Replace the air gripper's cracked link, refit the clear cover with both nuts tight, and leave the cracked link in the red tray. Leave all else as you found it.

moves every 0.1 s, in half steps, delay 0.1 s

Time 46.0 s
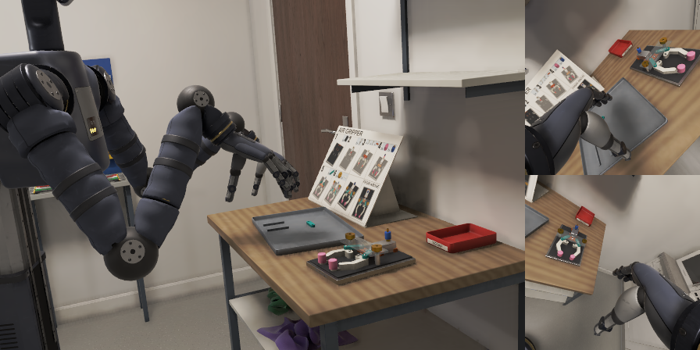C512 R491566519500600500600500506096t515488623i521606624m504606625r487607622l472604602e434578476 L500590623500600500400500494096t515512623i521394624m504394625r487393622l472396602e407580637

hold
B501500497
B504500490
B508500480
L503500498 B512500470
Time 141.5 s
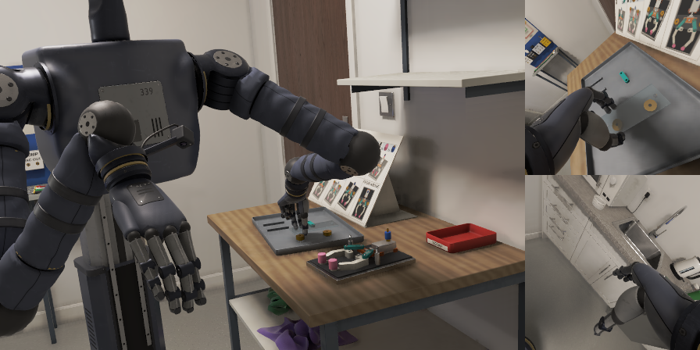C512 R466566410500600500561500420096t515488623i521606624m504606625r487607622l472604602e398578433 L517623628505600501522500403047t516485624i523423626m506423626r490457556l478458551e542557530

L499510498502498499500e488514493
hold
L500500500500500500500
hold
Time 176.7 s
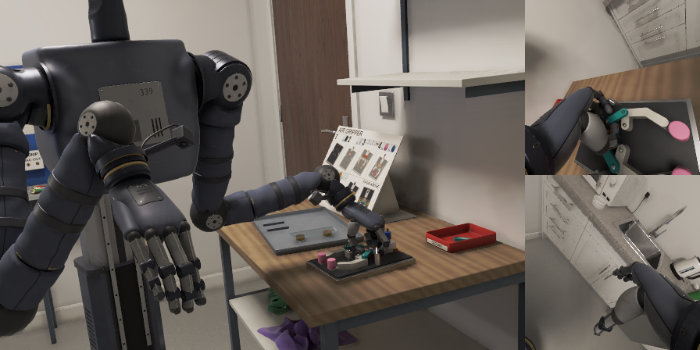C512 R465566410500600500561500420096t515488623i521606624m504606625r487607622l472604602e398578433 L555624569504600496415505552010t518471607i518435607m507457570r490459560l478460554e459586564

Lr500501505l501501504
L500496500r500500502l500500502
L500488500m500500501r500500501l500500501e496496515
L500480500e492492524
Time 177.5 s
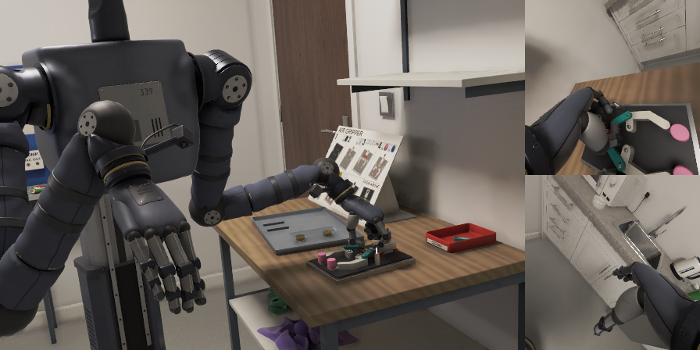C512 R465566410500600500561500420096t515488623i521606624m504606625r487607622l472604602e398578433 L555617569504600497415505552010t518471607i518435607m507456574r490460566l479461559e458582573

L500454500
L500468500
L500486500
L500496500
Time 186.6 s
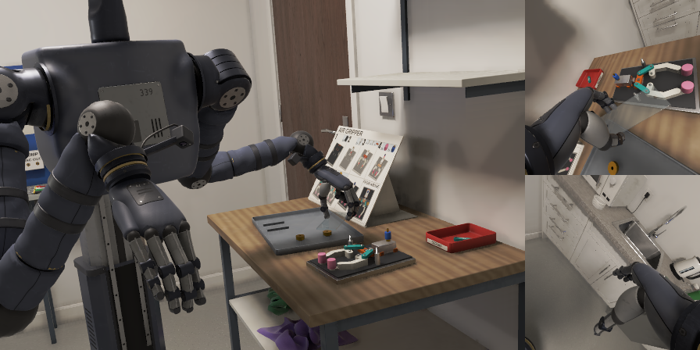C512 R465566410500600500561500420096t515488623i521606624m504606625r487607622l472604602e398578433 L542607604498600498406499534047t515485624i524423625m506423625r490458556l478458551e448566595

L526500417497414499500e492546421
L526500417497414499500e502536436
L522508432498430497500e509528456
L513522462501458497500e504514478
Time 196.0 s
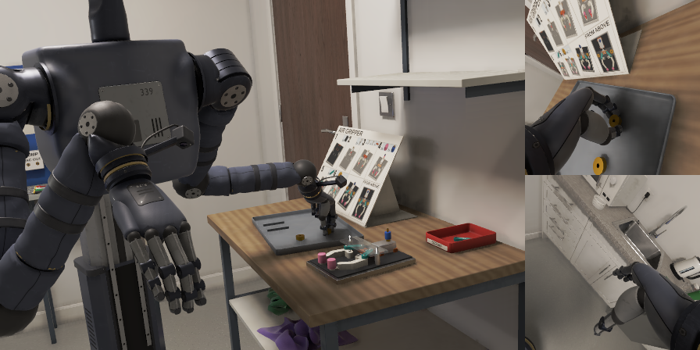C512 R465566410500600500561500420096t515488623i521606624m504606625r487607622l472604602e398578433 L536625633500600500453500411017t515471624i524440626m506437625r490460559l479460553e446570588

L500456500
L500470500
Lr500499499l500499499
hold
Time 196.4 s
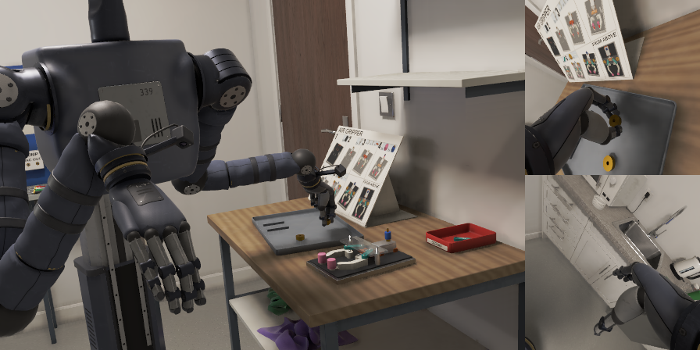C512 R465566410500600500561500420096t515488623i521606624m504606625r487607622l472604602e398578433 L536618633500600500454500411017t515471625i524440626m507437626r490458557l478459551e445568590

L500500500
L500496500t502486496r499499499
L499476498
L501454494
L506444474499492498500
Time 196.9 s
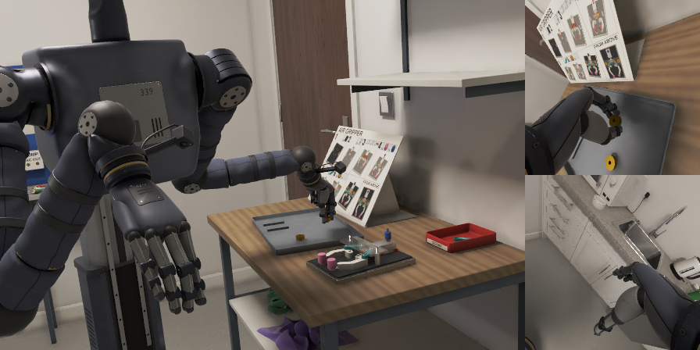C512 R465566410500600500561500420096t515488623i521606624m504606625r487607622l472604602e398578433 L536615632500600500453500411017t516471625i524439626m507437626r490458556l478458551e445568591

L516448448499482498500
L527470419500472500500t501485495i498508497m499508497r500499500e545536481
L534490397499466503500t502483495i498509497e565550468
L539498389498462501500t502481494i498510497m499510496e578554455
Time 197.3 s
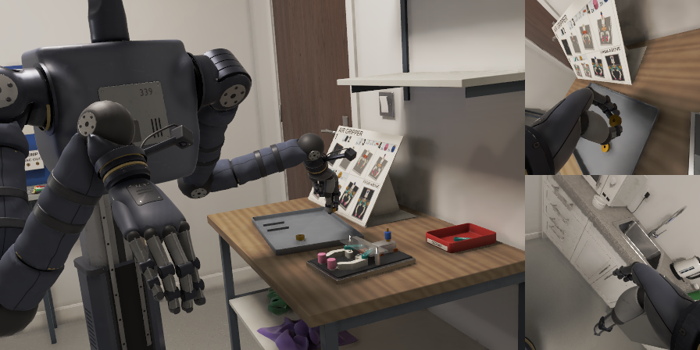C512 R465566410500600500561500420096t515488623i521606624m504606625r487607622l472604602e398578433 L541606616500600500471500404017t516470624i524440626m506437626r490457556l478458551e453574587

L538500388500462500500e583552448
L538502388500462500500m500509496e587548443
L537500390498464501500e591544427
L533500403498466501500e582550375
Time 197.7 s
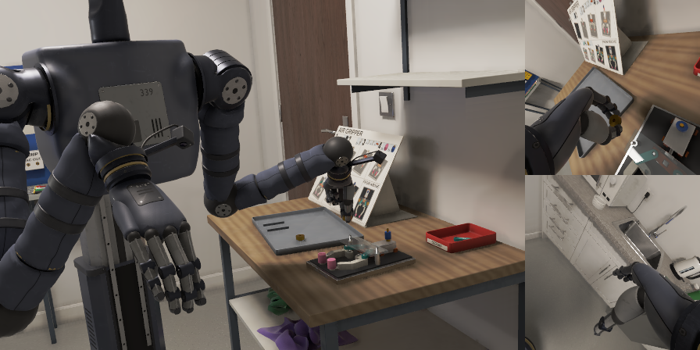C512 R465566410500600500561500420096t515488623i521606624m504606625r487607622l472604602e398578433 L547606595501600500495500400016t516470624i524440626m506438625r490457556l478458551e466582578

L528500416500470500500e572544338
L526502417499474503500e563524337
L528500409499470503500e563502344
L528500406500468500500e558486357
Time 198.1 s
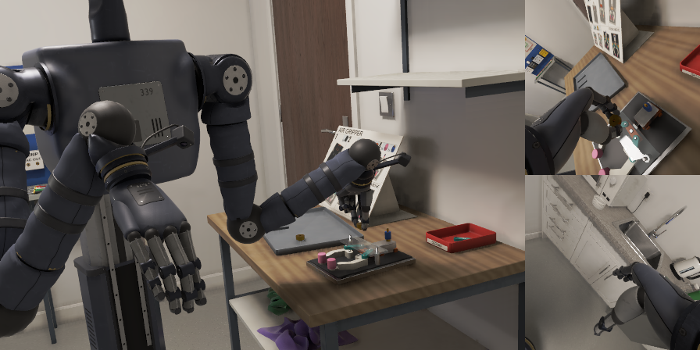C512 R466566409500600500561500420096t515488623i521606624m504606625r487607622l472604602e398578433 L554606576500600500517500401016t516470624i524440626m506438625r490457556l478458551e482590548

L525502423500476500500e544482393
L519502449500484500500e528484435
L508500476500492500500e513492469
hold
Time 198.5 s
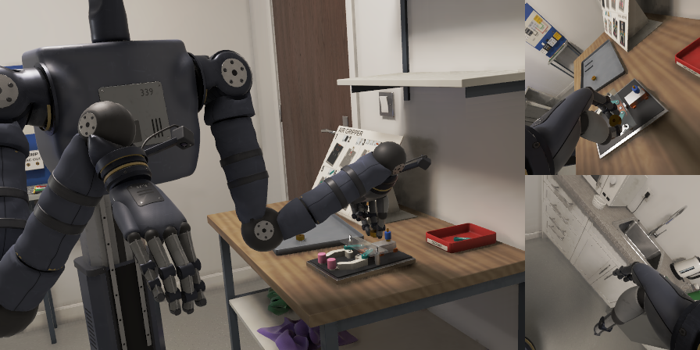C512 R466566409500600500561500420096t515488623i521606624m504606625r487607622l472604602e398578433 L558606562500600500533500406016t516470624i524440626m506438625r490457556l478458551e492587525

L500500500500500500500
hold
hold
hold
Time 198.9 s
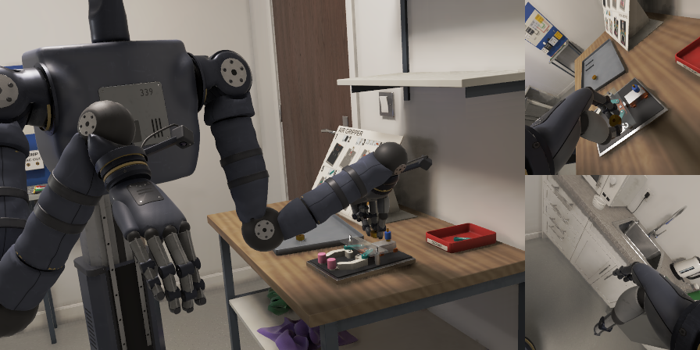C512 R465566410500600500561500420096t515488623i521606624m504606625r487607622l472604602e398578433 L558606561500600500533500406016t516470624i524440626m506438625r490457556l478458551e492587523

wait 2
Lt501481494i497511496
L500502500
L500514500e493504512
L500526500e488506522
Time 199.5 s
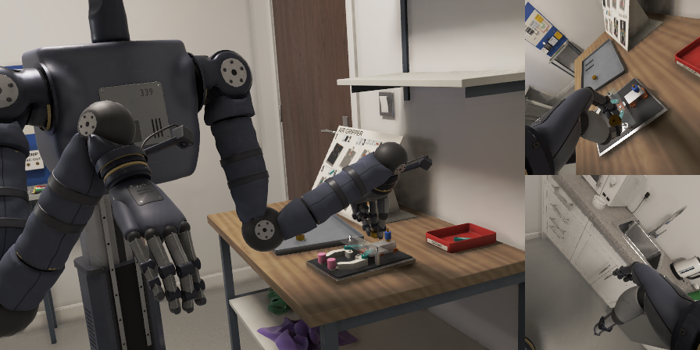C512 R465566410500600500561500420096t515488623i521606624m504606625r487607622l472604602e398578433 L558607561500600500533500406017t516470624i523440626m506438625r490457556l478458551e492587524

L498526501e490506521
L498520501e491504516
L500514500e495504513
L500512500e495502511
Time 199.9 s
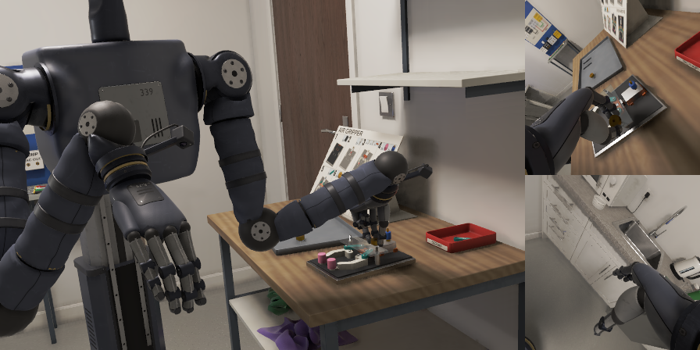C512 R465566410500600500561500420096t515488623i521606624m504606625r487607622l472604602e398578433 L558612562500600500533500406017t516470624i523440626m506438625r490457556l478458551e490588528

L499512498e496502505
L500510500e497502502
hold
hold
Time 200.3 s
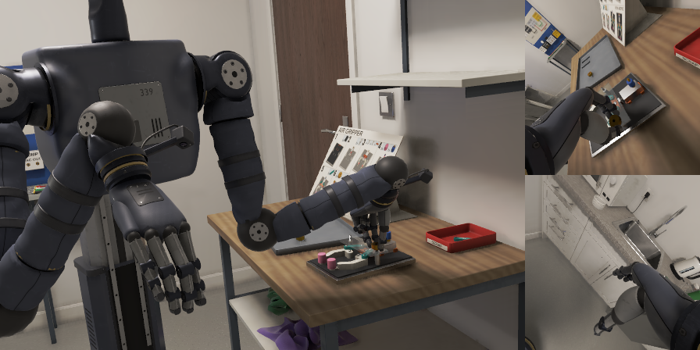C512 R465566410500600500561500420096t515488623i521606624m504606625r487607622l472604602e398578433 L558614561500600500533500406017t516470624i523440626m506438625r490457556l478458551e489588529

hold
L498500501
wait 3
L498500501500512500500e486504522
L498500501500530500500
L498500501500550500500e455512555
